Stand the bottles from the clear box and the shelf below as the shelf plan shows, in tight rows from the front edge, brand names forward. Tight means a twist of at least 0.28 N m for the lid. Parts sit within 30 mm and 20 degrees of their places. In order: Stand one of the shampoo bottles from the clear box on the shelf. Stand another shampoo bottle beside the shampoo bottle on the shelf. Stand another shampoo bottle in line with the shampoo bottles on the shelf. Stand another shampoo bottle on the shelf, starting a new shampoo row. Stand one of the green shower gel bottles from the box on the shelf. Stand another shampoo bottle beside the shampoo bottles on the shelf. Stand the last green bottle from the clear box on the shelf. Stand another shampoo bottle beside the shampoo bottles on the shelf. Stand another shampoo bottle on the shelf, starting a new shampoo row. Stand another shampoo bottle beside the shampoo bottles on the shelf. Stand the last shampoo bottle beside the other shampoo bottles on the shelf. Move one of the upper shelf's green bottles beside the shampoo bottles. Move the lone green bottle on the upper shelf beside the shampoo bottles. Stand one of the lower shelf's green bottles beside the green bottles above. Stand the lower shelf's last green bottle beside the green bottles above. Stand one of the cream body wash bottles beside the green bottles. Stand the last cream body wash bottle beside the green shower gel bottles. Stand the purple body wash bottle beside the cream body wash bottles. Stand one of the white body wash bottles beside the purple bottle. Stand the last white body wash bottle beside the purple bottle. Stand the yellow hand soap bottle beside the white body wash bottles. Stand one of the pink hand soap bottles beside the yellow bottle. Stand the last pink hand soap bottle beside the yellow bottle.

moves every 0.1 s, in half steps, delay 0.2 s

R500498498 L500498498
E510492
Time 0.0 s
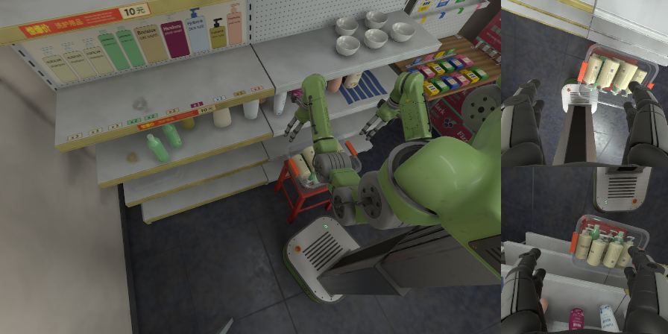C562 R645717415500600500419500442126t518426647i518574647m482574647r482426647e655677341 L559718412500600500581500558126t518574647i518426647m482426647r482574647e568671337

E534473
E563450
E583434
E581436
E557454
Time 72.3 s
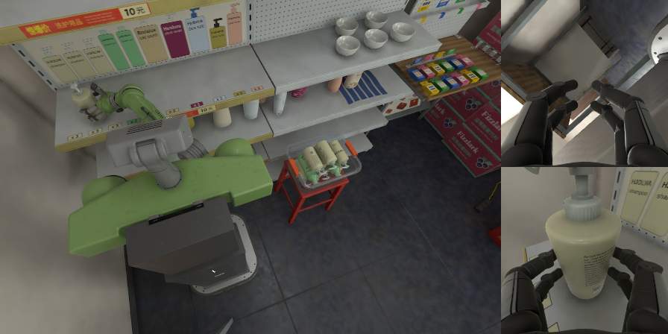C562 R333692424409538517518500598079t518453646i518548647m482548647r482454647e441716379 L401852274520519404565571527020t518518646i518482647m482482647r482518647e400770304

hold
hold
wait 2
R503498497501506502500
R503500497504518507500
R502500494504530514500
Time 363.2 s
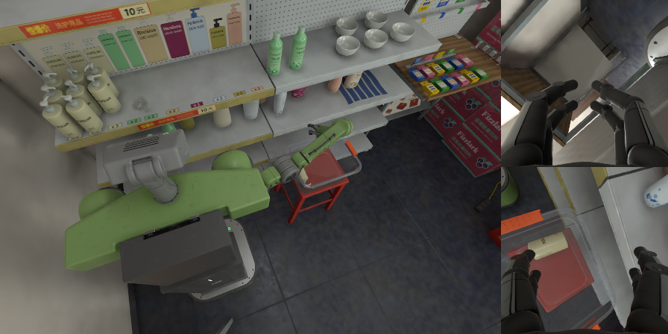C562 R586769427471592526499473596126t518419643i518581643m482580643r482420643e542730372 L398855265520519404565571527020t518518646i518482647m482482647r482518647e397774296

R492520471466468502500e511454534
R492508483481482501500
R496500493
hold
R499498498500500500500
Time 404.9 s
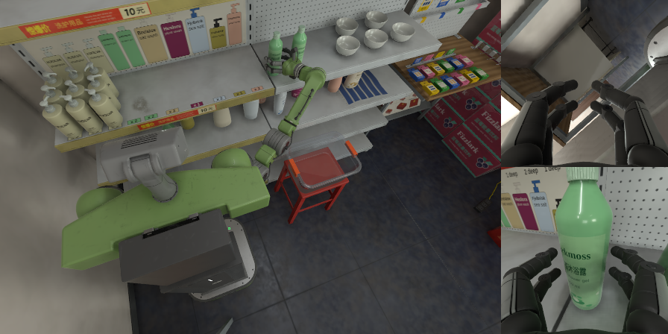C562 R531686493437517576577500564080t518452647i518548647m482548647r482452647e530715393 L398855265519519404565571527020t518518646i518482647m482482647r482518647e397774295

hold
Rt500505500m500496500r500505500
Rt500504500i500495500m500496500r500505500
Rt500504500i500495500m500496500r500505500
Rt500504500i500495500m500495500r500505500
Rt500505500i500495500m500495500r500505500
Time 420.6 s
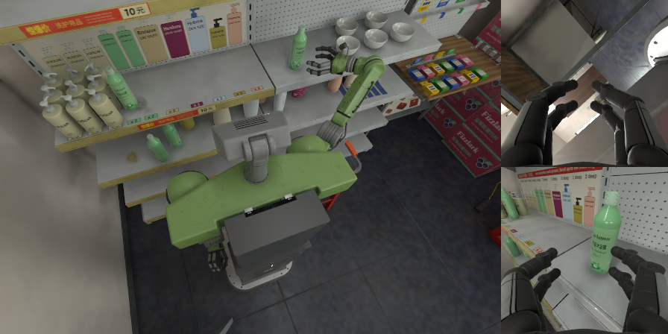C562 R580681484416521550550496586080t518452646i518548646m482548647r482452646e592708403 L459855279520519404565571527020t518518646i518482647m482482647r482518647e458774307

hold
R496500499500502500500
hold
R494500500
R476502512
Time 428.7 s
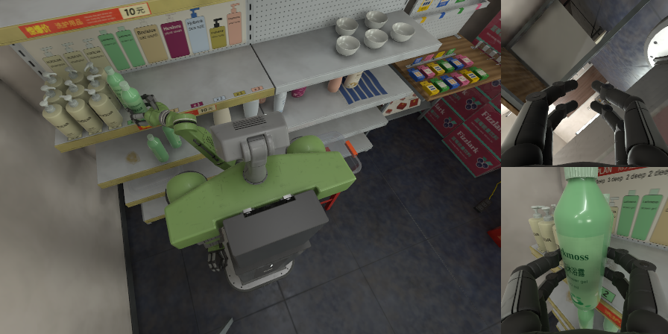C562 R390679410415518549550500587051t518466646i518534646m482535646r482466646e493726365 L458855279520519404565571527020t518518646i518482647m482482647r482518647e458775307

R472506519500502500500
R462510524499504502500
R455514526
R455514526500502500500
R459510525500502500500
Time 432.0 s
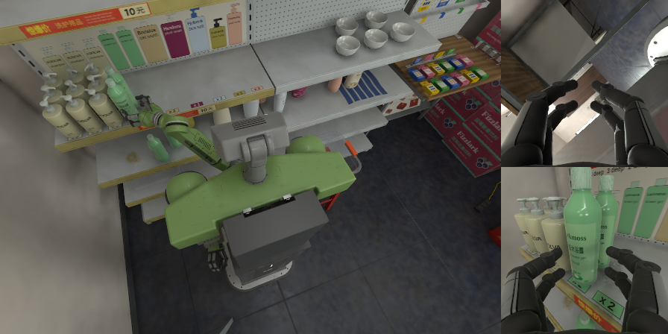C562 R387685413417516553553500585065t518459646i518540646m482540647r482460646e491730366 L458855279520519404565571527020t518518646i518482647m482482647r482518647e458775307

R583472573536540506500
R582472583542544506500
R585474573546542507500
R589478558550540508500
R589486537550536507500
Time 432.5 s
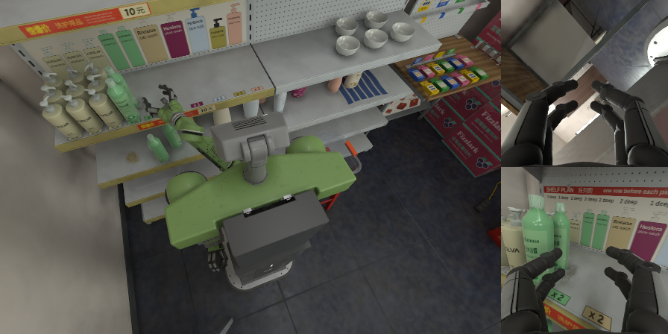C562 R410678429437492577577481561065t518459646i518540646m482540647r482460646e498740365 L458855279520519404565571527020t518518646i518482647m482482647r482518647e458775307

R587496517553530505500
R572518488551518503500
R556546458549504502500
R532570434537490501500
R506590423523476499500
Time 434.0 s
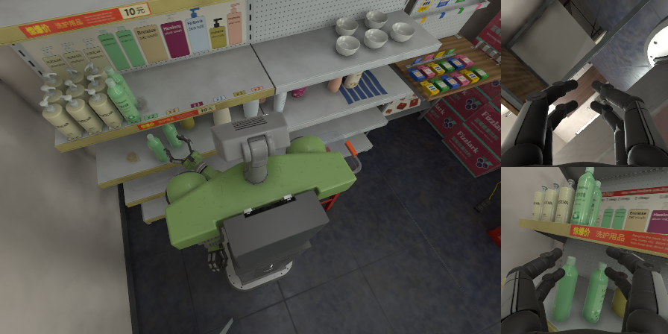C562 R411734397423479560563482575065t518459646i518540646m482540647r482460646e532771351 L458855279519519404565571527020t518518646i518482647m482482647r482518647e458775307

R471608479452514479500
R482592484458516479500
R490562491472512483500
R497528495
R501506498497502497500
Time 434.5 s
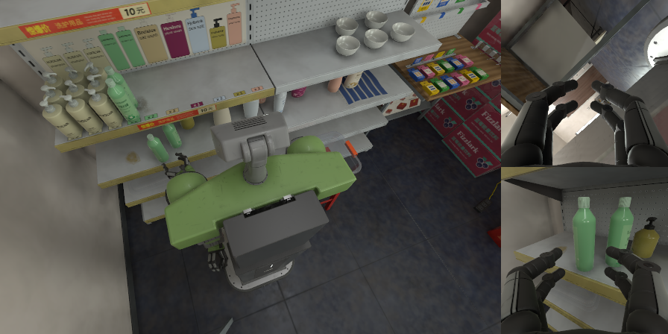C562 R404761392430515570570500571065t518459646i518540646m482540647r482460646e523769349 L458855279519519404565571527020t518518646i518482647m482482647r482518647e458775307

hold
hold
R481498515500506500500t500495500i500506500m500506500r500494500
R459500532499512502500t500493500i500508500m500508500r500492500
R446502547500512500500
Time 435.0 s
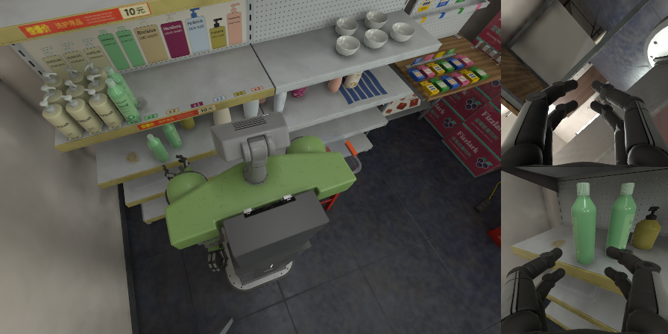C562 R402762393432517571572500569067t518458646i518541647m482541647r482458646e520768349 L458855279520519404565571527020t518518646i518482647m482482647r482518647e458775307

R445504552498510499500
R446504555
R452504557
R459504553500500500500
R467504542
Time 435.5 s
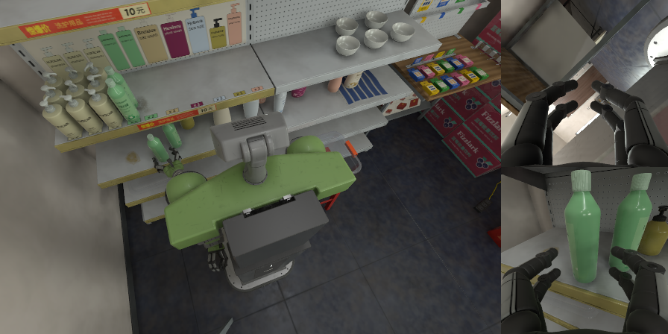C562 R388763407437518576577501564079t518453646i518548646m482548647r482452646e504761353 L458855279520519404565571527020t518518646i518482647m482482647r482518647e458775307

R476500532
R483500522
R493498510
hold
R502498499
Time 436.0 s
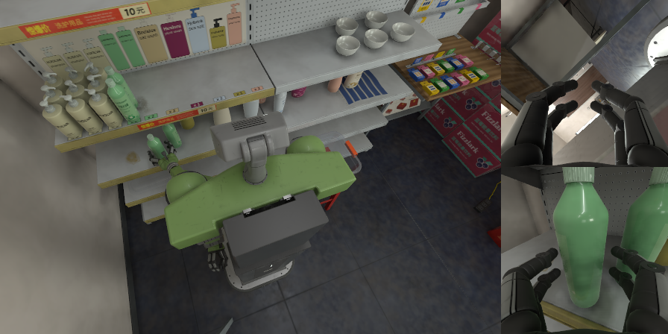C562 R382764415437518576577500564079t518453646i518548646m482548647r482452646e497757356 L458855279520519404565571527020t518518646i518482647m482482647r482518647e458775307

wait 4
R504500501
hold
hold
hold
Rt500506500i500495500m500495500r500506500
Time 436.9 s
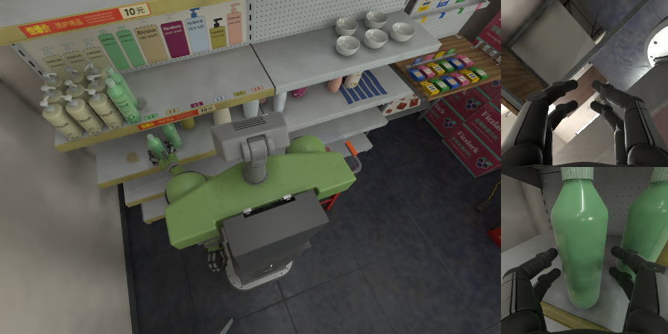C562 R382764415437518576577500564079t518453646i518548646m482548647r482452646e498757357 L458855279520519404565571527020t518518646i518482647m482482647r482518647e458775307

hold
Ri500495500m500495500r500506500
Rt500505500i500495500m500495500r500505500
Ri500495500m500495500r500505500
Rt500505500i500495500m500495500r500505500
Rt500499500i500495500m500495500r500505500
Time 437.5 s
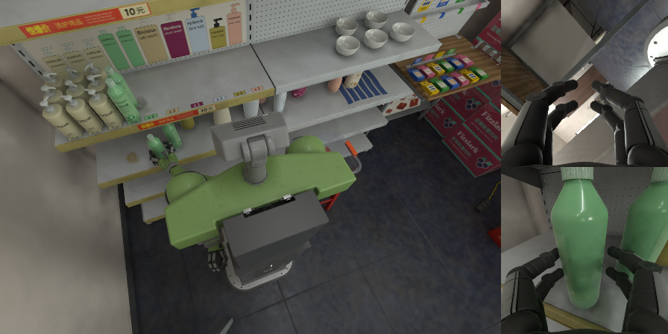C562 R382764415437518576577500564065t518460646i518541646m482541647r482460646e498757357 L458855279520519404565571527020t518518646i518482647m482482647r482518647e458775307

Ri500495500m500495500r500500501
Ri500495500m500495500r500499500
Ri500495500m500495500
Ri500495500m500495500
Ri500499500m500500499
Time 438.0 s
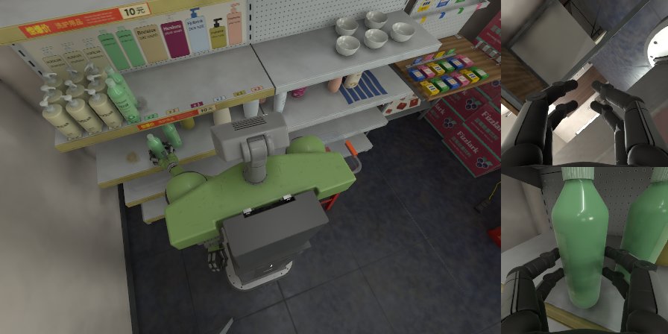C562 R382764415437518576577500564058t518459646i518533647m482534647r482460646e498757357 L458855279520519404565571527020t518518646i518482647m482482647r482518647e458775307

Rt500510499i500488497m500487497r500514498
Rt500520497i500475493m500474493r500528495
Rt500526494i500465487m500465487r500537489
hold
Rm500466488
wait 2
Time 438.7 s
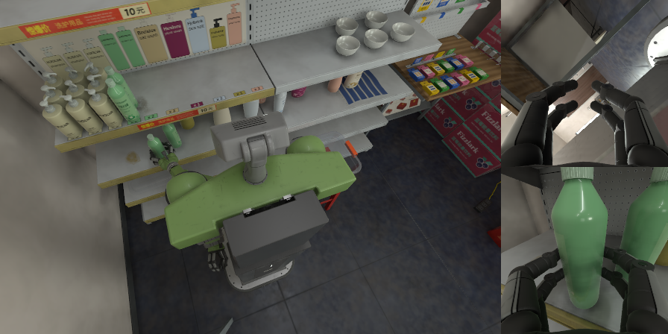C562 R382764415437518576577500564052t518463646i518531646m482531646r482463646e498757357 L458855279520519404565571527020t518518646i518482647m482482647r482518647e458775307

R502488499
R506480493
R523472473
R542472450
R547478435496496499500
R538482434493492496500
R506482452486486492500
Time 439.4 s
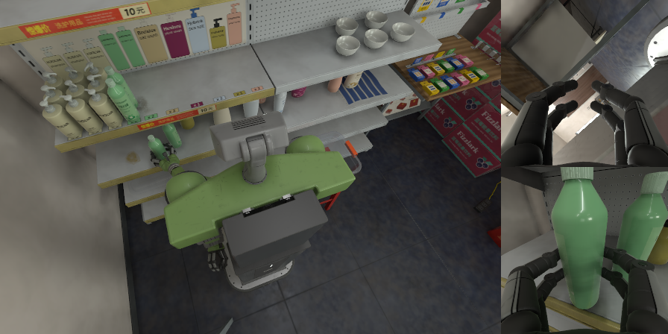C562 R387760408437519575577500564052t518463646i518531646m482531646r482463646e504761353 L458855279520519404565571527020t518518646i518482647m482482647r482518647e458775307

R474474469479478487500
R455450476479472487500
R456430472482466490500
R464402468487462496500
R470382466491458502500
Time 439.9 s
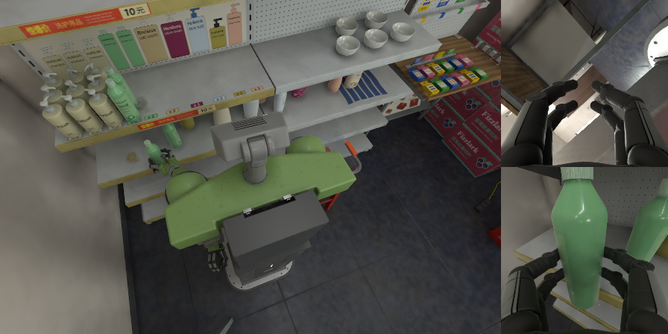C562 R384754397427535559564504577052t518463646i518531646m482531646r482463646e501756354 L458855279520519404566571527020t518518646i518482647m482482647r482518647e458775307

R482370468496460505500
R494366471502462507500
R504364474505464510500
R513366479507466512500
R525366487509468513500
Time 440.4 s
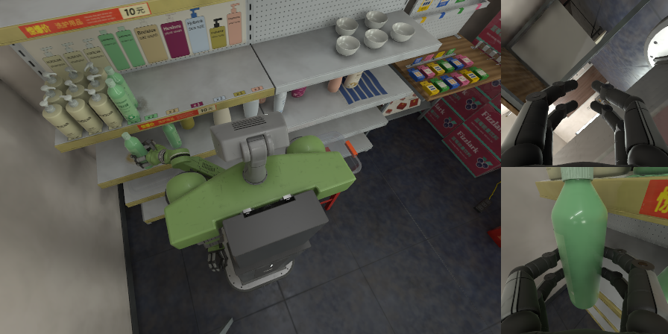C562 R377724388411536529534508594052t518463646i518531646m482531646r482463646e494745360 L458855279520519404565571527020t518518646i518482647m482482647r482518647e458775307

R533370495511470512500
R542370513511474512500
R549380533509480511500
R553398562505486510500
R553424589502494507500
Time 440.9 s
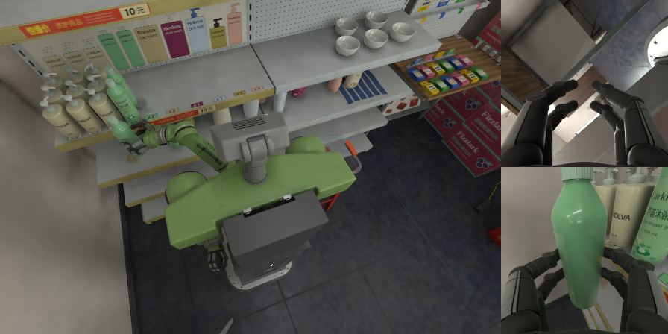C562 R384690387403525507507501600052t518463646i518531646m482531646r482463646e491733369 L458855279520519404565571527020t518518646i518482647m482482647r482518647e458775307

R551452609499502504500
R548474619497510503500
R548492621497514503500
R549500617499516504500
R547506602501516504500
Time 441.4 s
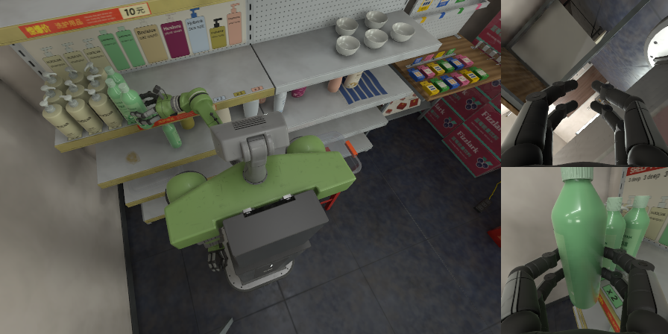C562 R397676413402520506507501600052t518463646i518531646m482531646r482463646e496726385 L458855279520519404565571527020t518518646i518482647m482482647r482518647e458775307

R539508578503516503500
R523504542
R511498514
hold
hold
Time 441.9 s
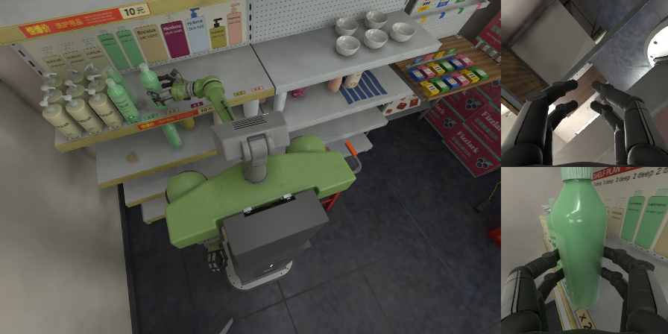C562 R405678434403518517517500598052t518463646i518531646m482531646r482463646e501728391 L458855279520519404565571527020t518518646i518482647m482482647r482518647e458775307

hold
hold
R503496497
hold
hold
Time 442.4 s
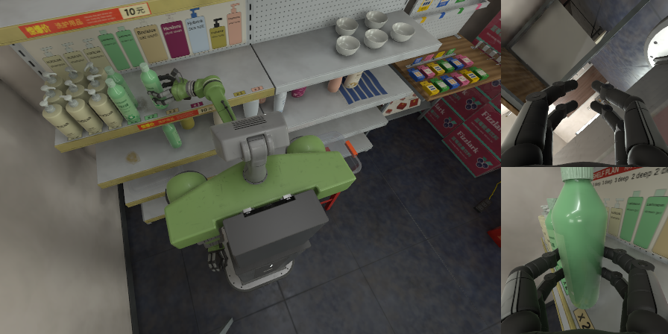C562 R405678433403518517518500598052t518463646i518531646m482531646r482463646e501728391 L458855279520519404565571527020t518518646i518482647m482482647r482518647e458775307

hold
R486496492
R467496484
R456496479
R460496482
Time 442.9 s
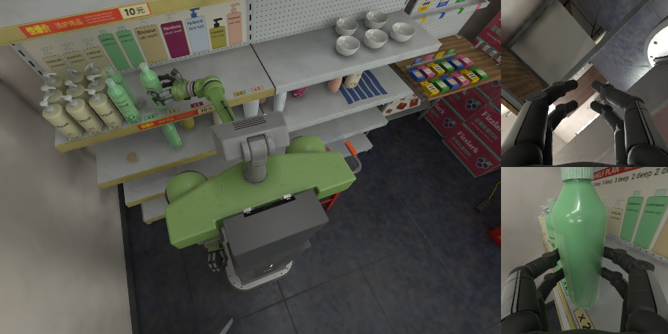C562 R403678432403518517518500598052t518463646i518531646m482531646r482463646e499727390 L458855279520519404565571527020t518518646i518482647m482482647r482518647e458775307

R478496489
R495496494
hold
hold
R499504510
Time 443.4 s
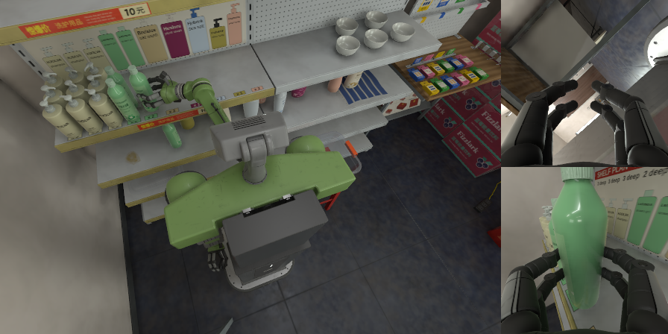C562 R396678430403518517518500598052t518463646i518531646m482531646r482463646e496726389 L458855279520519404565571527020t518518646i518482647m482482647r482518647e458775307

R495512525
R491522539
R489522545
R490520541
R492514535
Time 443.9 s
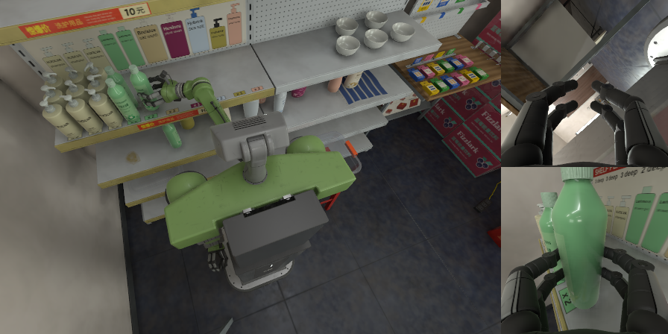C562 R394682436403518517518500598052t518463646i518531646m482531646r482463646e496725392 L458855279520519404565571527020t518518646i518482647m482482647r482518647e458775307

R495508525
R497506518
R500504508
R501506502
R504504499
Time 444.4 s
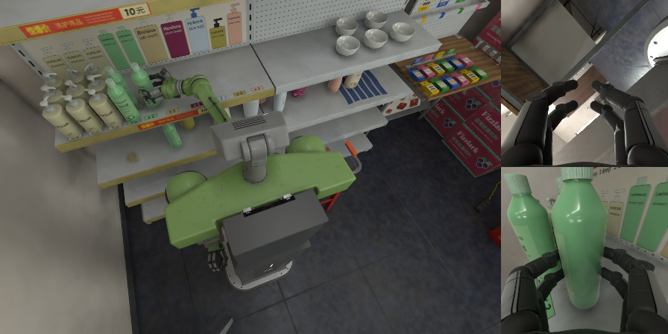C562 R391686444403518517518500598052t518463646i518531646m482531646r482463646e496725395 L458855279520519404565571527020t518518646i518482647m482482647r482518647e458775307

hold
hold
hold
R502498499t500512498i500483496m500482496r500518497
Rt500499500i500499500m500499500r500501500
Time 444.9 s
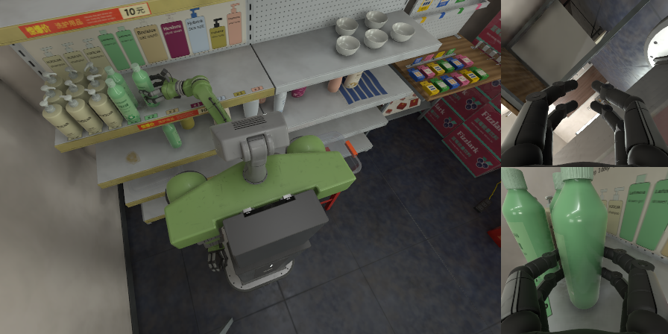C562 R391687444403518517518500598052t518463646i518531646m482531646r482463646e496725394 L458855279520519404565571527020t518518646i518482647m482482647r482518647e458775307

Ri500501500m500501500r500499500
Rt500499500i500501500m500501500r500499500
Rt500499500i500501500m500501500r500499500
Rt500498500i500501500m500501500r500498500
Rt500492500i500512500m500512500r500492500e497510503
Rt500489500i500518500m500518500r500488500
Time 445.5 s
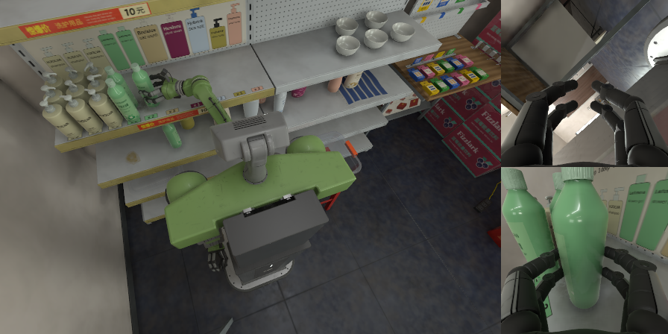C562 R391687444403518517518500598059t518459646i518534646m482535646r482460646e496725394 L458855279520519404565571527020t518518646i518482647m482482647r482518647e458775307

Rt500493500i500514500m500513500r500492500
hold
Rt501500500i500501500
hold
R501498496499508498500
R502498494497518495500
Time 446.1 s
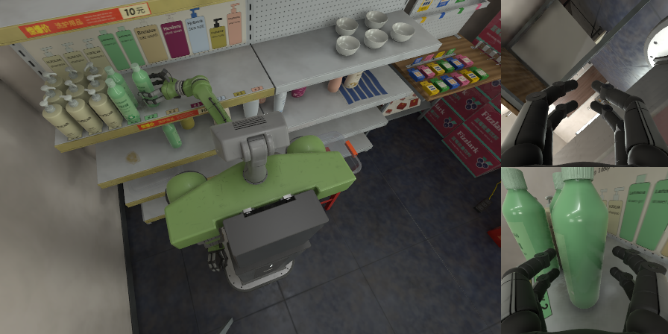C562 R391687444403518517518500598084t518450646i518550646m482550646r482450646e496726395 L458855279520519404565571527020t518518646i518482647m482482647r482518647e458775307

R500496492497530491500
R498496491493540488500
R498494491492548485500
R498494491492552485500
R498494491494552486500e453468455
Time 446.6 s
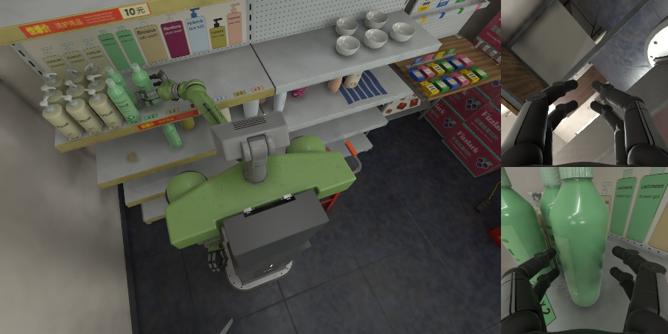C562 R391687444411526538540502591084t519450646i518550647m482550646r482450646e491723387 L458855279520519404565571527020t518518646i518482647m482482647r482518647e458775307

R498494491494546486500e453466461
R500496494497534491500
R503496497
hold
hold
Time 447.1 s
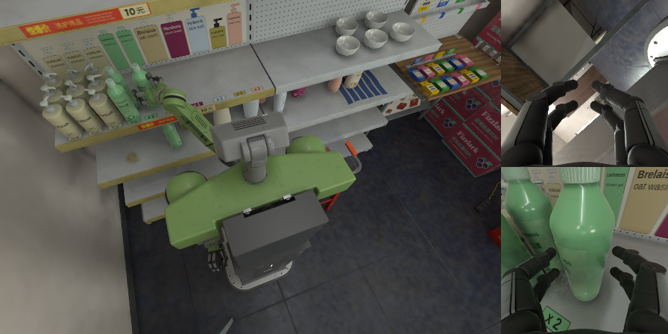C562 R390687443435537566571500570084t519450646i518550647m482550646r482450646e482717379 L458855279520519404566571527020t518518646i518482647m482482647r482518647e458775307

hold
R501498496t500506500i500495500m500494500r500505500
hold
Ri500495500r500505500
Ri500495500m500495500r500505500
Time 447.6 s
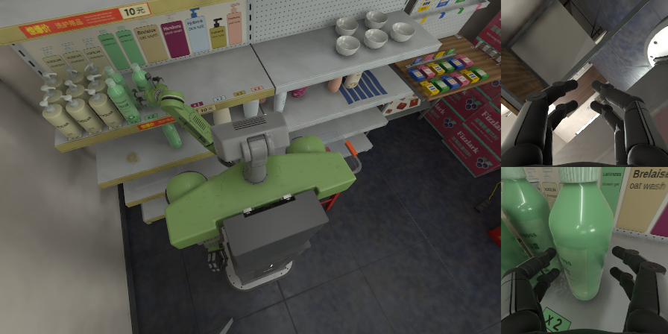C562 R390686443435537566571500570078t519453647i518547647m482547646r482452646e482717379 L458855279520519404565571527020t518518646i518482647m482482647r482518647e458775307

Ri500495500m500495500r500505500
Rt500502500i500495500m500495500r500505500
Rt500505500i500495500m500495500r500505500
Ri500495500m500495500r500505500
Rt500505500i500495500m500495500r500505500
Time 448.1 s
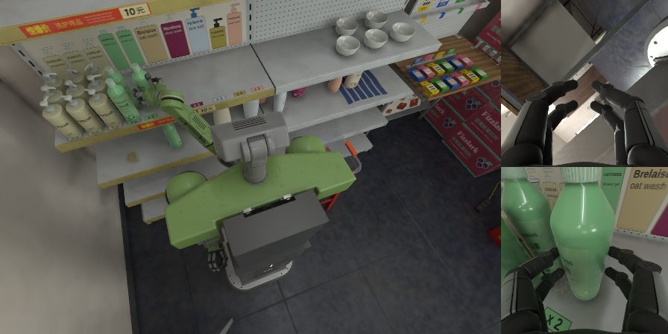C562 R390686443435537566571500570067t519457646i518540647m482540646r482459646e482717379 L458855279520519404565571527020t518518646i518482647m482482647r482518647e458775307

Rt500505500i500495500m500495500r500505500
Rt500505500i500495500m500501500r500505500
Rt500501500i500501500m500501500r500500501
Rt500508499i500487498m500486498r500513498
Rt500518496i500473493m500471493r500526493
Rt500525493i500463487m500462487r500536487
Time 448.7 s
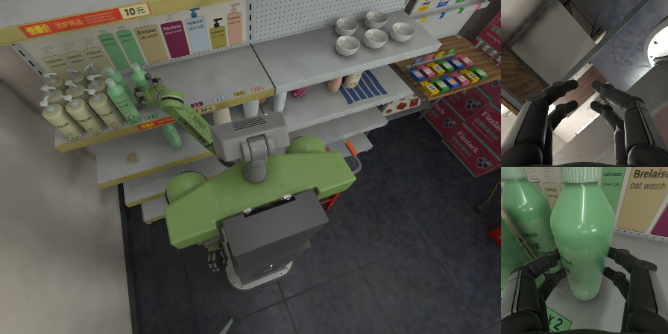C562 R390686443435537566571500570057t519464647i518536647m482538647r482464647e482717379 L458855279520519404565571527020t518518646i518482647m482482647r482518647e458775307

Rm500464488
Rr500535488
hold
hold
R504488499
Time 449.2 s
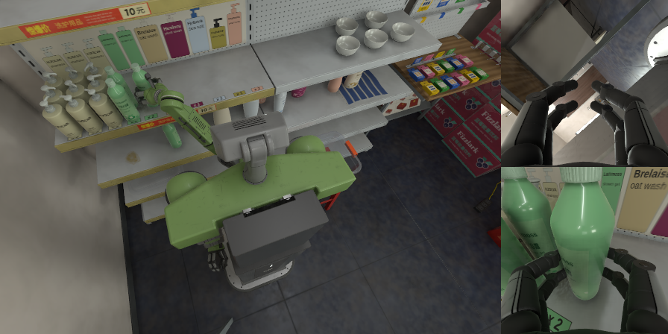C562 R390686443435537566571500570051t519466646i518533646m482534646r482466646e482717379 L458855279520519404565571527020t518518646i518482647m482482647r482518647e458775307

R504476499498500499500
R508458500499496498500
R516450503497490495500
R525452505496480493500
R531460507493472489500
